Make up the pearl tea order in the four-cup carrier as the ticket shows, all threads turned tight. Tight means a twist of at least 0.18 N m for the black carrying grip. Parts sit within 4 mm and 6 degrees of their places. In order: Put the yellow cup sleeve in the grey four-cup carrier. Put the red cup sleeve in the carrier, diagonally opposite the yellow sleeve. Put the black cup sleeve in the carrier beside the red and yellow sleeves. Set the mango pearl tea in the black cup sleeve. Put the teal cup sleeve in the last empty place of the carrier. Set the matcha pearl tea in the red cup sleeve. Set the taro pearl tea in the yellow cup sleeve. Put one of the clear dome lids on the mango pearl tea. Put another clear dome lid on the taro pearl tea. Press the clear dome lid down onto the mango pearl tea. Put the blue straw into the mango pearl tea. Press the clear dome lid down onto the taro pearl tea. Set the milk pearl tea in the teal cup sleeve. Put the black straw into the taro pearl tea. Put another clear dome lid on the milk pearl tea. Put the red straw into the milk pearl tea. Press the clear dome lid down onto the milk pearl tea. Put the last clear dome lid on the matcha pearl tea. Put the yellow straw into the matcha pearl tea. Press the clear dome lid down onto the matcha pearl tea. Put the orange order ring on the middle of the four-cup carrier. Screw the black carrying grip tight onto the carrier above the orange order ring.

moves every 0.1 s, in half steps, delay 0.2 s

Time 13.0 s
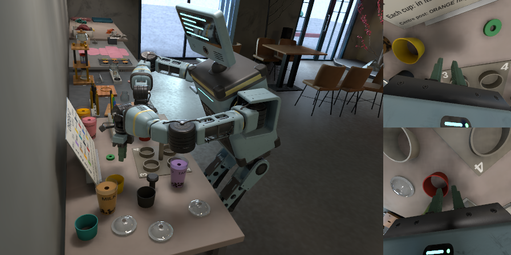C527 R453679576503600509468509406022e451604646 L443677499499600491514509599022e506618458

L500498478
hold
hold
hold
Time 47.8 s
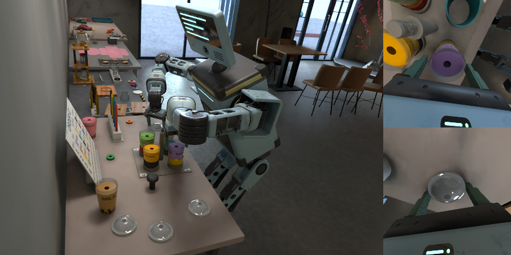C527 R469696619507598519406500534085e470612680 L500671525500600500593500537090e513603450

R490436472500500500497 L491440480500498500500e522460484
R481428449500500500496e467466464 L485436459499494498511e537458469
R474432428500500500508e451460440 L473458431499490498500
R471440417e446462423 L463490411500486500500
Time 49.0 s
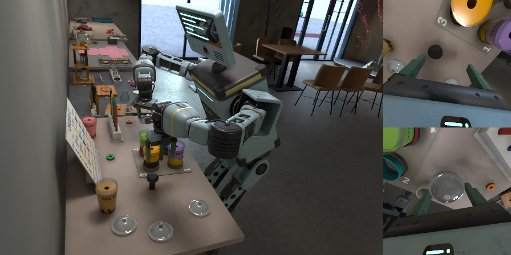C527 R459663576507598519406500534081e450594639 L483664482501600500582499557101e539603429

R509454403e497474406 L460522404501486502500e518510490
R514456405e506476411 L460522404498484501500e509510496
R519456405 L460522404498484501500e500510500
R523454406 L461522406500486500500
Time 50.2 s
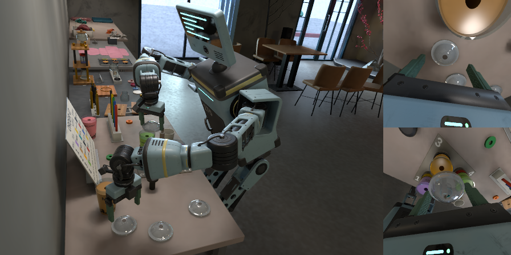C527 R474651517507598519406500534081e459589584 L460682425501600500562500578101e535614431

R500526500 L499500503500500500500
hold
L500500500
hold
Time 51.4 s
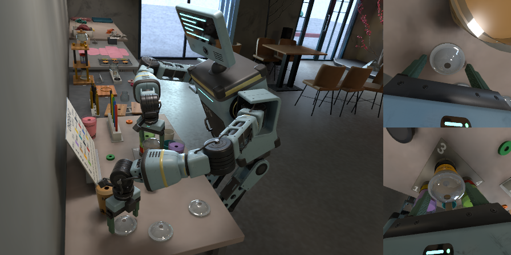C527 R474665516507598519406500534084e458596582 L461694426500600500562500578094e534618432

R498508501500500500508
R498504501500500500508
R500498500500500500510 L500498500500498500497
R500498500500500500509
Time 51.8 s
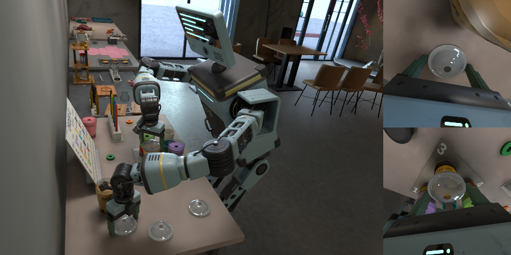C527 R474666517507598519406500534093e458597582 L461695426500600500562500578093e534619432

L500500500500500500497
hold
L500500500500500500497
hold
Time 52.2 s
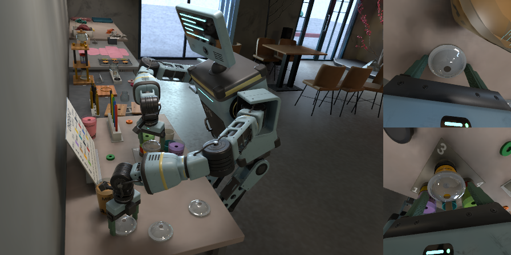C527 R474666517507598519406500534095e458597582 L461695426500600500562500579087e534619432

L500500500
hold
L500500500500500500497
L500500500500500500496
L500500500500500500508
hold
R502490506 L500500500500500500508
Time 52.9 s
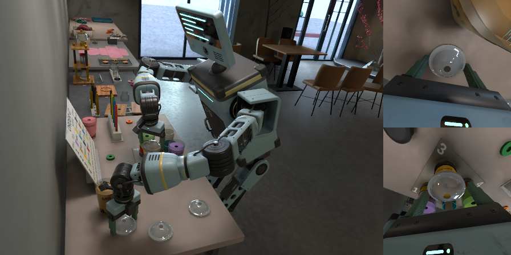C527 R474666517507598519406500534095e458597582 L461695426500600500562500579084e534619432

R505482511500500500483
hold
R502496504
hold
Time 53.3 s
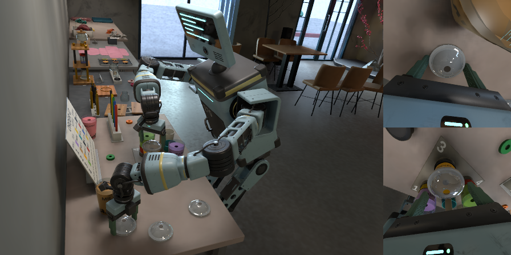C527 R474664518507598519406500534095e458595583 L461695426500600500562500579083e534619432

hold
hold
hold
hold
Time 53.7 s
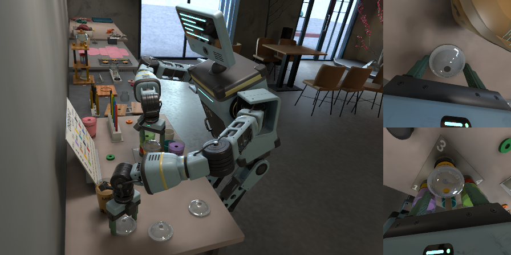C527 R474663518507598519406500534078e458595583 L461695426500600500562500579082e534619432

R500502500
R500510500
R500516500
R500520500
R501528502
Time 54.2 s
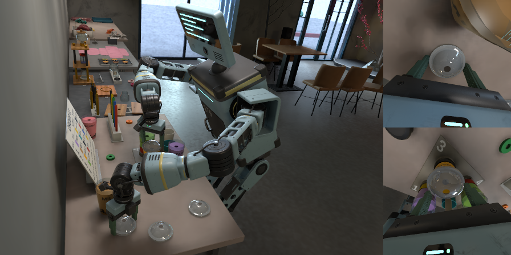C527 R474665518507598519406500534078e458596583 L461695426500600500562500579083e534619432

R501530502
R501530502
R501532502
hold
hold
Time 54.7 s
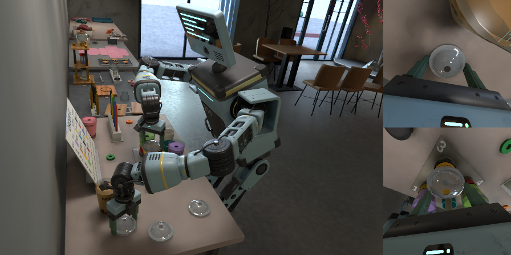C527 R475665518507598518406500534078e457596583 L461695426500600500562500579083e534619432

R501512502 L498482501
R500488504 L502460506
R491454515500500500500 L518444527
R480424526498500501460 L538442554e541462479
R463426546496500502460 L548446573
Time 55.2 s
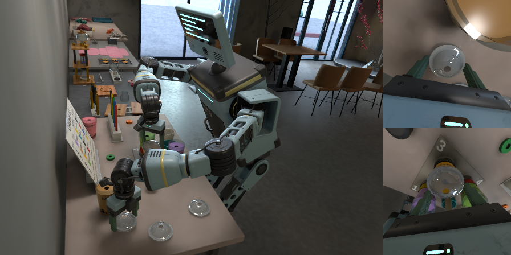C527 R474661519507598519406500534078e457594585 L462689428500600500562500579083e537616430

R450444562494500502460 L551458580
R438462569494500502468 L551466585
R435472573494500502500 L549466586
R437480576496500502500e484492587 L548466588
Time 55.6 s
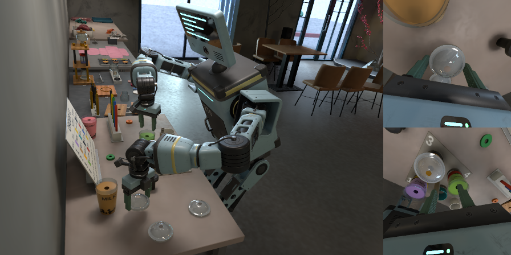C527 R463648531505599515406500534034e453587600 L473679445500600499562501579083e546610426

R433480578494500502500e490492589 L547468591
R434482575494500502500e495496587 L542468591e495480504
R434484575494500502500e498500583 L541468591e489478505
R434482575494500502500e503502584 L539466592
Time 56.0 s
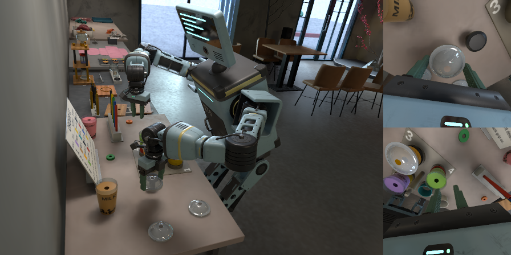C527 R449644548504599510406500534031e450586620 L483671464499600500562501579083e549607425

R435482577494500502500e505506580 L537468593
R434482575494500502500e509504574 L533466595
R434484575494500502500 L532468593
R434484575494500502500 L531468593
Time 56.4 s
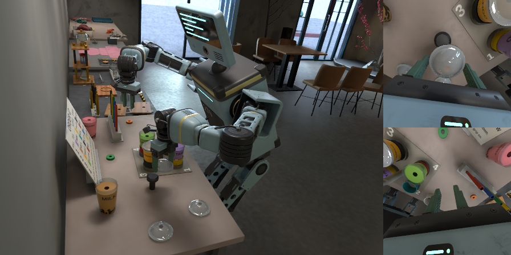C527 R433639566502600505406500534031e452586637 L492663487499600500562501579083e543602428

R434486575494500502500 L527468595
R437494572494500502500 L525468596
R444504567494500502500 L523472597e431468553
R459516547 L521480595e430470560
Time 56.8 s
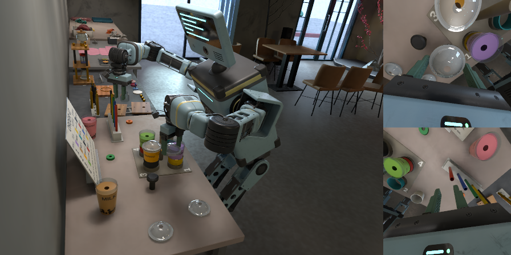C527 R421637580501600501406500534031e454589649 L497657505499600500561501579083e530597435

R477522527 L517488588e435480562
R489516509 L512504564e450496547
R496506502 L507518536e469504530
L504516514
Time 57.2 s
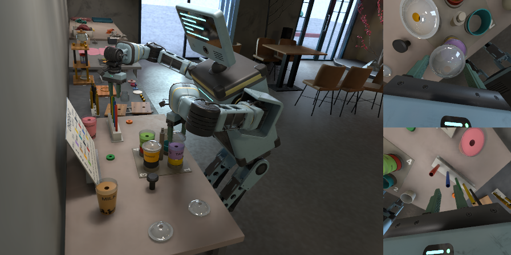C527 R414641588500600500406500534031e455592654 L501655524500600500562501579083e517592448

hold
L500500500
hold
R500504500 L498502501
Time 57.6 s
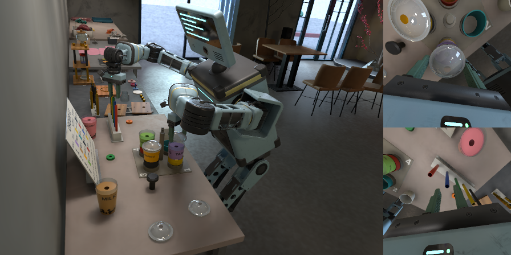C527 R415640588500600500406500534031e455592654 L501657525500600500562500579083e515593449

R501516502 L498514501
R501532502 L498526501
R501550502 L498534501
R500558500e498520505 L498536501
R500550500e500512504 L498528501
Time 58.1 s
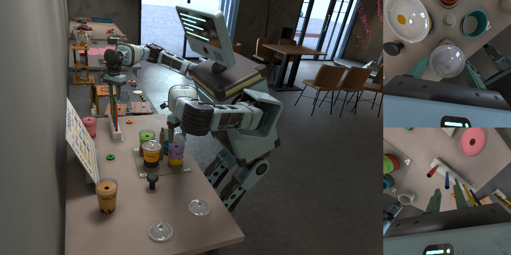C527 R415647588500600500406500534031e455595654 L500661525500600500562500579083e514596450

R500534500 L500518500
R500518500 L500508500500500500508
L499506498500500500508
hold
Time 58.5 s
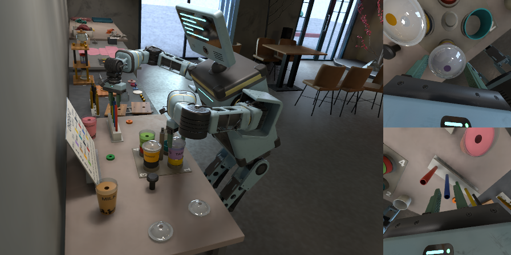C527 R415655588500600500406500534031e455597655 L500665525500600500562500579086e513599450

R500498500500500500478 L500500500499500498510
L500500500499500498508
hold
hold
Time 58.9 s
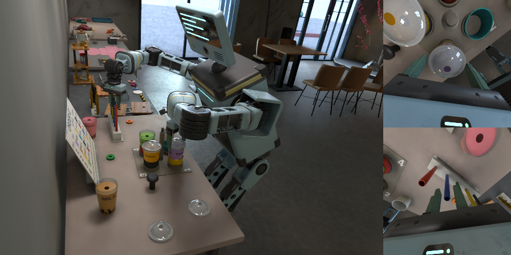C527 R415655588500600500406500534016e455597655 L500666525500600500562500579096e513599450

hold
hold
L502490499
L502482499498500501484
L502486499
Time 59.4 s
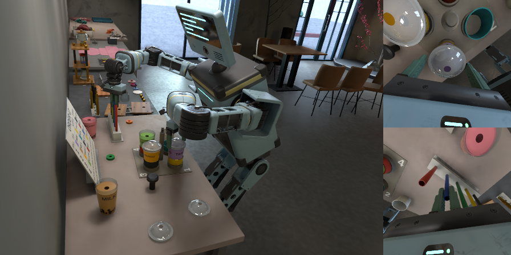C527 R415655588500600500406500534012e455597655 L500665525501600500562500579095e513598450

L500496500
hold
hold
hold
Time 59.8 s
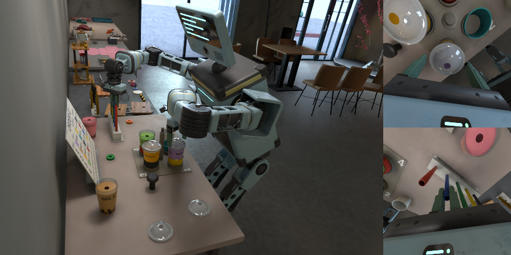C527 R415655588500600500406500534012e455597655 L500663525500600499562500579095e514597450

hold
hold
hold
L500508500
L500516500
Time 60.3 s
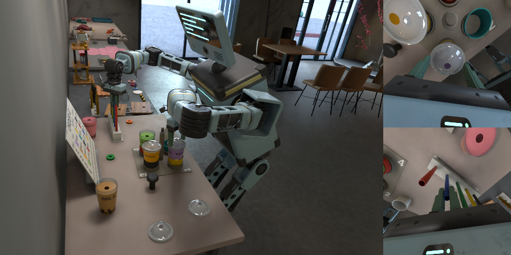C527 R415655588500600500406500534012e455597655 L500663525500600499562500579079e514597450

L500522500
L500526500
L500530500502500499500
R497502499 L500530500
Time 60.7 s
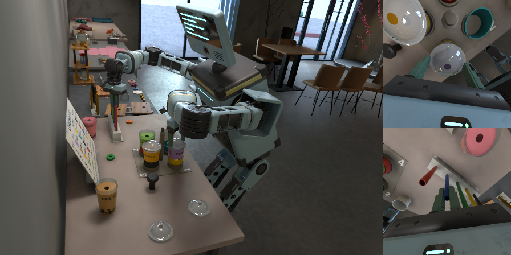C527 R415655588500600500406500534012e455597655 L500665525500600499562501579078e513598450

hold
hold
R497478499 L500510500
R499452498 L498486496
R506422498 L487454484
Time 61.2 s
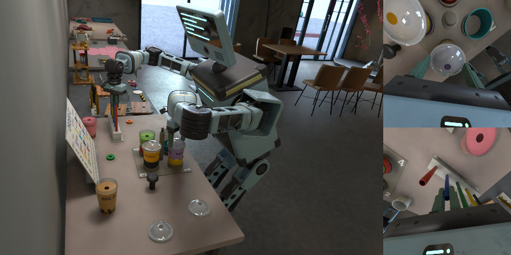C527 R415655588500600500406500534012e455596655 L500665525499600500562500579078e514599450

R518406492 L475430465500500500517e531460476
R549416477 L458444442e543474462
R576438464 L444472424e545496457
R588456452 L437494416500500500500e540508461
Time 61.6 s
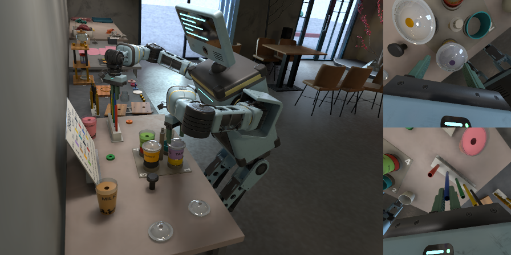C527 R418638587500600500406500534012e456589654 L496655520500600500562500579088e520593445

R590464445 L437504416
R587468439e499466466 L437508416
R585468434e498462455 L437512416499500503500
R581468429e497464447 L436512414
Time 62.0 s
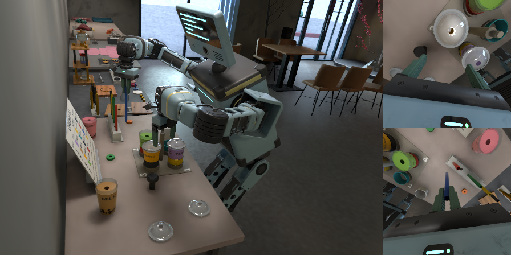C527 R436628576500600500406500534012e456583649 L483653502501600500562499579096e527596438

R575470425e496466434 L436512414
R570468419e501462424 L437510416
R566468414 L437512416
R558470411 L437512416
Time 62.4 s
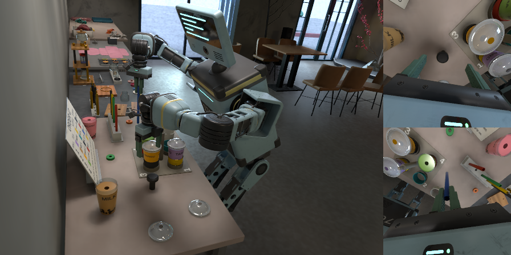C527 R455620558500600500406500534012e456574635 L468656481500600500562500579096e530599435

R552468407 L435512417
R546470403 L435512419e480504515
R541472401 L435512419
R535480398 L435510419
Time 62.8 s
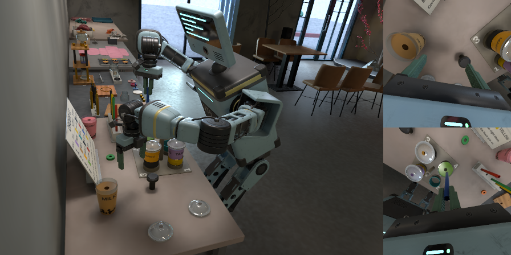C527 R466614540500600500406500534012e459568614 L456658465500600500562500579096e527602437

R529494403 L442514424
R517506428 L454506441499500503500
R509518459 L467504464
R504514483 L482502484
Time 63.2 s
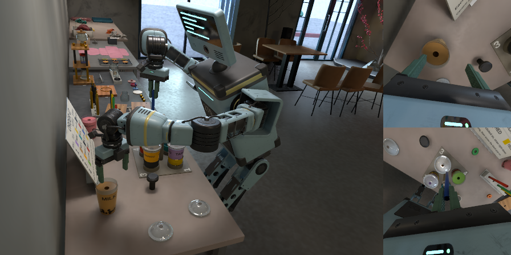C527 R473611518500600501406500534012e464566595 L443660446500600500562500579096e519604443

R500506496
hold
hold
R496510502 L503512501
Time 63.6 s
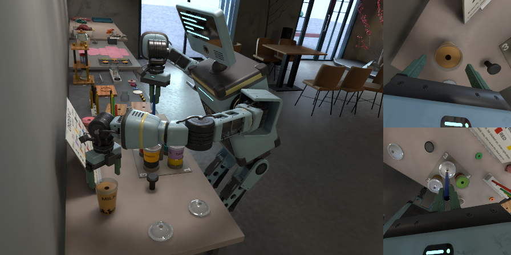C527 R474613516500600500406500534012e465567592 L441661444500600500562500578096e518605444

R496520502 L505526502
R496524500 L504540500
R497524499 L503546501
R500522500 L500540500
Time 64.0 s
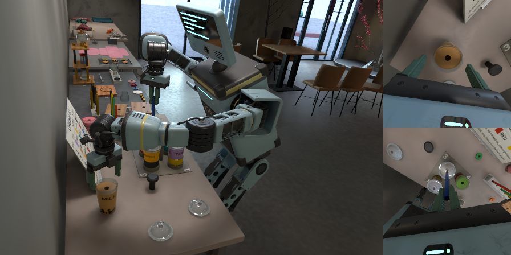C527 R473616516500600500406500534012e463569593 L441664444499600500562501579096e519607444

R501522502 L500526500500500500479
R500532500 L499514503
R500544500e494512502 Le496494500
R500556500 L500502500
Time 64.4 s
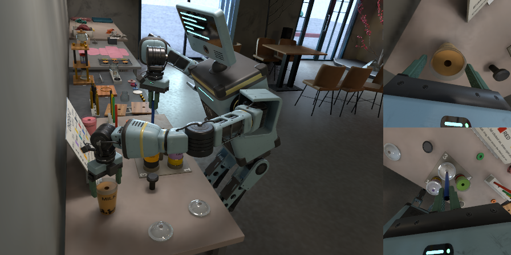C527 R473621516500600500406500534012e462571593 L441671444499600500562501579080e518611444

R498562501
R497566499 L500502500502500499495
R499568498
R500568500
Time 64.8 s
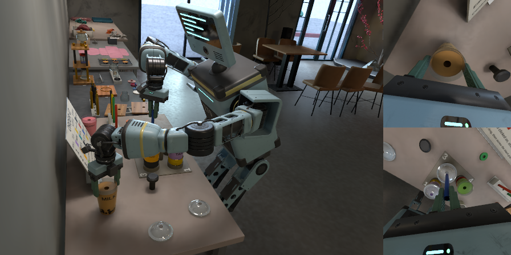C527 R473633516500600500406500534012e460576593 L441672444499600500562501579079e518609443

R500566500 L500502500499500498500
R498558501
R500548500
R500532500
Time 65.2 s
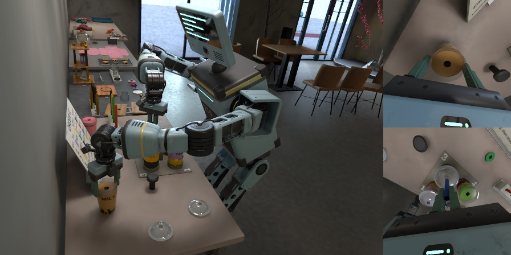C527 R473648516500600500406500534012e457583591 L441671444500600500562501579079e518609444

R499518498500500500512
R500508500
hold
hold
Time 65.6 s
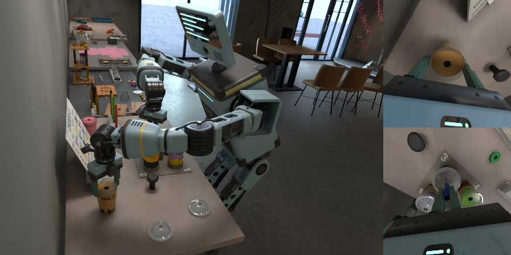C527 R473654516500600500406500534024e457585591 L441671444500600500562500579079e518609444

hold
hold
R499478498 L500480500
R496454502 L498458505
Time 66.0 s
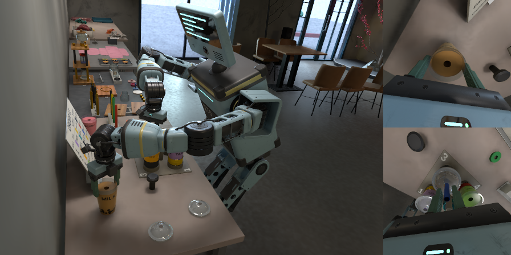C527 R473654516500600500406500534024e457585591 L441671444500600500562500579079e518609444

R488432518 L490428524
R478430540e499462544 L484418546500502500500
R458450565502498499500e490472565 L476422567501504502500
R445476586506496498507 L474438583500506500500
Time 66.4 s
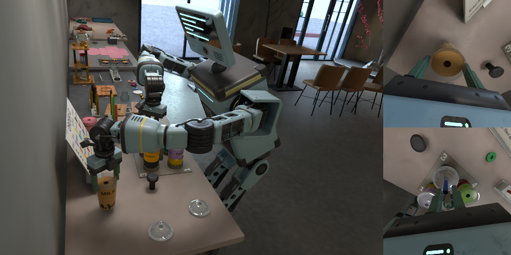C527 R471642520500600500406500534024e457579596 L440659449500600500562500578079e516604446

R437494594506496498500 L475454595500508500500
R437500594506496498500 L476464599500508500500e469474545
R440502595506494498500 L482472603500506500500
R439502593506494500500 L488472605500506500500
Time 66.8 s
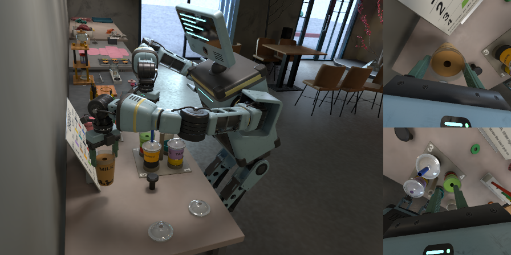C527 R458639539502600503405500531031e453579615 L434649468500600500566500575079e510599454

R439504593506496500500 L497478606500508500500
R439500593506496498500 L502472603500508500500
R440502595506496498500 L513472603500508500500e484480535
R437502594504496500500e511512572 L520472604502510499500e487476531
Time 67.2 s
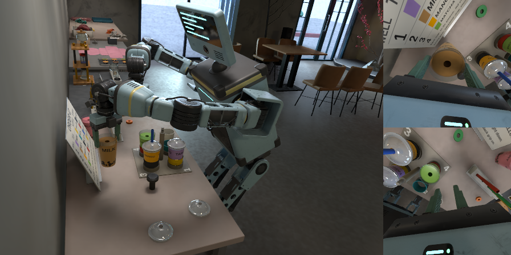C527 R445639559503600507404501527031e452582632 L433643491500600499570501572079e504596463

R439502593504496500500e514506565 L528472599500510500500e489476526
R439498593504496500500 L538470595500508500500e495480524
R438502591506496500500 L549472590502508499500e497478519
R437502592506496500500 L556474587502510499500e498480516
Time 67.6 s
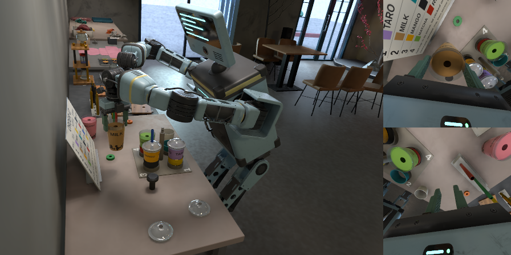C527 R433639577503599510403500525031e455585647 L438638510500600499574501567079e502591470

R437502594506496500500 L565470581500510500500e503476512
R440504595506496500500 L573474576500508500500e502480510
R439500593504496500500 L577474570500508500500e504476509
R438500591504496500500 L584474565500508500500e506474508
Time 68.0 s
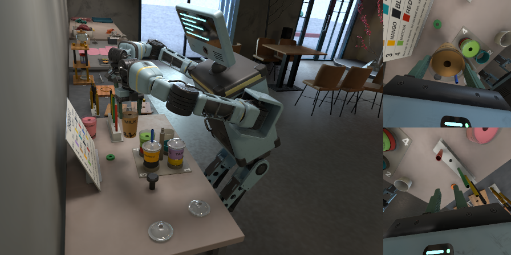C527 R418640600503599515402500521031e458588657 L452632531499600500579501562079e502586472

R439502588504496500500 L587476557500508500500e505474511
R444504584506496500500 L592482553501508497500e507478506
R456500566504496500500 L592490548501506497500e507478506
R471502545 L592506544500506500500
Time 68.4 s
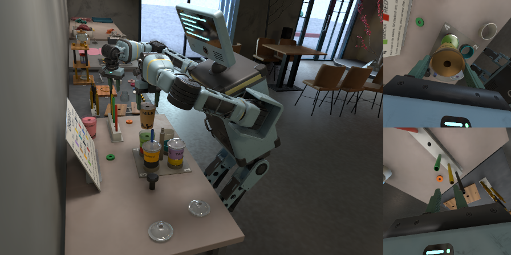C527 R405640619503598518402500518031e460590662 L471628544499600500582501557079e504581474

R485500521 L586532535500506500500
L572558526
L544580516501502497500
L518586507e484538504
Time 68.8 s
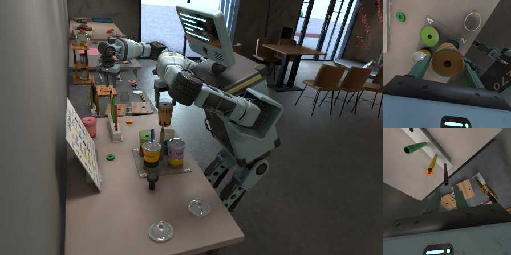C527 R401640625503598519402500517031e460591663 L488633551499600500584501554079e503581476

L505572502e489530500
L500548500
L500524500
hold
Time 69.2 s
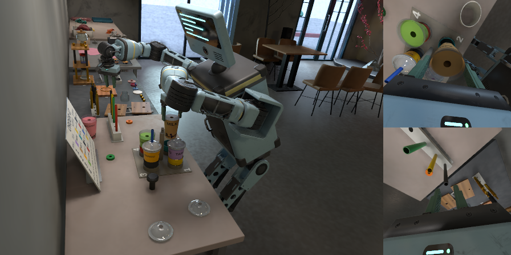C527 R401640625503598519402500517031e460591663 L492649552500600500585500553079e500588476

hold
hold
R501516502502498499500 L497514499
R502532504 L497532497
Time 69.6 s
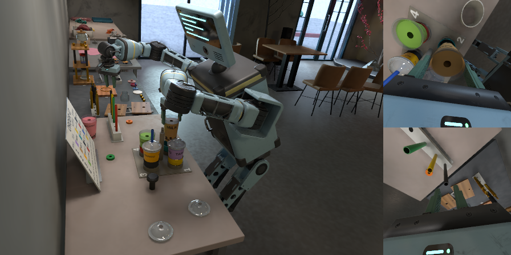C527 R401640625503598519402500517031e460591663 L492652553500600500585500553079e500588476

R502550504 L497552499
R501558502 L500562500
R500552500 L502560499
R499534498500500500478 L500548500
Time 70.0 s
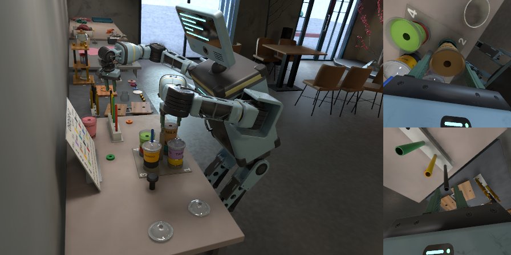C527 R401650626503598520401500516031e460595664 L491662552500600500585500553079e498595477

R500516500 L500532500e496514506
R500506500 L500520500500500500512e498506505
L500508500e500498500
hold
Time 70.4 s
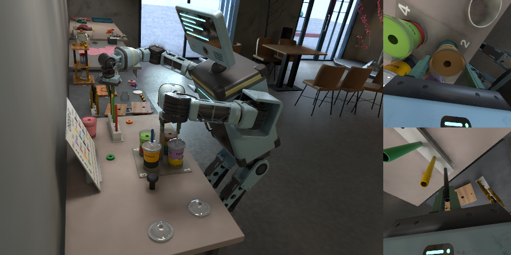C527 R401655626503598520401500516012e459596664 L491670552500600500585500553088e497599477

hold
hold
hold
R500478500 L500478500
R502454499 L500454500
